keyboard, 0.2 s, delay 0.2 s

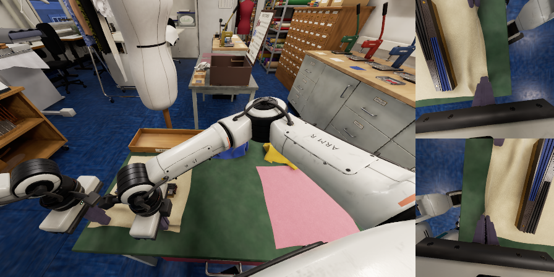R -139 505 137, 0 100 0, 4 0 100, 2. L -338 505 149, 1 100 0, -4 0 -100, 0. Base. Head -17 43. Camera 1298, 0 68 73, 100 0 0

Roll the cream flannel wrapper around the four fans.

R> x1 L> r5 z12
